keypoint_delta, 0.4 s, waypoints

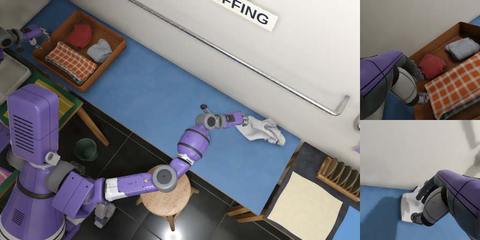R 282 1271 476, 36 93 8, 90 -37 23, 30, tips 15 24 124, 21 70 125, 4 70 125, -12 70 122. L -651 1198 854, 9 99 12, -56 14 -82, 30, tips 15 -24 124, 21 -70 125, 4 -69 125, -13 -70 122. Base. Camera 2126, 1 93 35, 100 -1 0

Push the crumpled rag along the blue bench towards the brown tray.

R510506502505498501497501498t500499499i500501500m500500500 L500500500497501496502500504t500501500i500500499m500500500r500500500 B500500500
